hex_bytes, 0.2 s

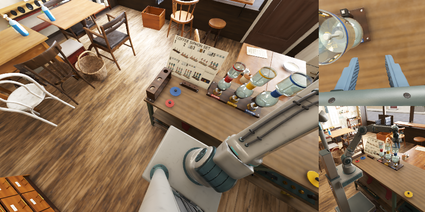R 748 385 268, 12 98 15, 79 0 -61, 42. Base. Camera 1520, 0 89 45, 100 0 0

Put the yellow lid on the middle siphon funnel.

6C49B69437C87EB8F59F4800800800
